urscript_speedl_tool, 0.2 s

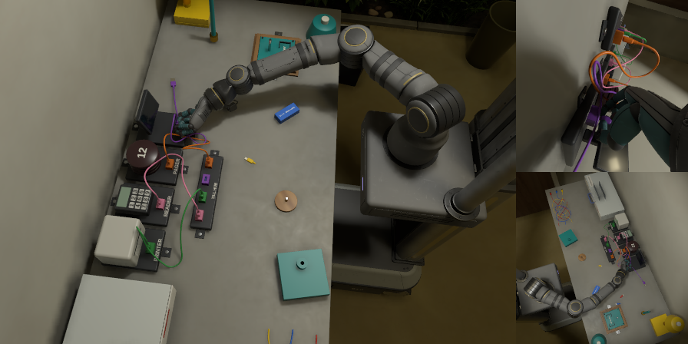R -186 1013 638, -87 49 7, -17 -16 -97, 0, tips 8 31 89, 16 48 92, 5 38 53. Base. Camera 1047, 4 90 44, 100 -4 0

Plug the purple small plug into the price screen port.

speedl(in_tool([-0.007, 0.001, -0.003, 0.00, 0.00, 0.00]), a=5)
rq_move(255)
set_thumb([0.000, 0.000, 0.000])
set_index([0.000, 0.000, 0.000])
set_middle([0.000, 0.000, 0.000])
set_base([0.000, 0.000, 0.00])
